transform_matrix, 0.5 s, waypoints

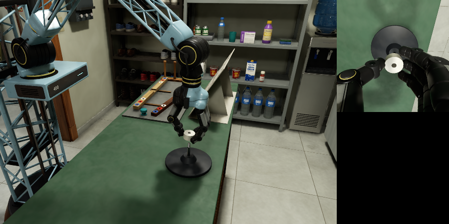R 794 -223 127, -2 1 -100, 100 -9 -2, 33, tips 0 -27 175, 30 20 177, 0 29 179, -30 23 177. Base. Camera 883 -958 574, -19 87 -45, 98 21 0
matrix: 0.095 0.995 -0.015 0.794 0.995 -0.095 0.012 -0.223 0.010 -0.016 -1.000 0.127; gripper: 0.033; thumb: 0.000 -0.027 0.175; index: 0.030 0.020 0.177; middle: 0.000 0.029 0.179; ring: -0.030 0.023 0.177
base: 0.000 0.000 0.000

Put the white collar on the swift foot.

matrix: 0.121 0.993 -0.010 0.795 0.993 -0.120 0.010 -0.229 0.008 -0.011 -1.000 0.121; gripper: 0.018; thumb: 0.000 -0.021 0.173; index: 0.030 0.021 0.177; middle: 0.000 0.021 0.176; ring: -0.030 0.024 0.177
base: 0.000 0.000 0.001
